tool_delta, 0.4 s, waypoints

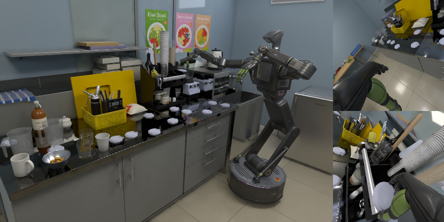R 165 370 2272, -16 98 9, -99 -16 -3, 56, tips 14 -2 124, 15 95 126, 6 44 66, -10 42 59, -21 41 53. L 550 317 1572, 0 100 0, 96 0 27, 96, tips 15 12 123, 21 -106 124, 4 -106 125, -13 -107 122, -28 -104 102. Base. Camera 707, 1 33 94, 100 -2 0

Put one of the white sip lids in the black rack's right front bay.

R467532504510498501485t501506501i500494501m500500500r501499501l500500500 L499501500500500500500 B500500500
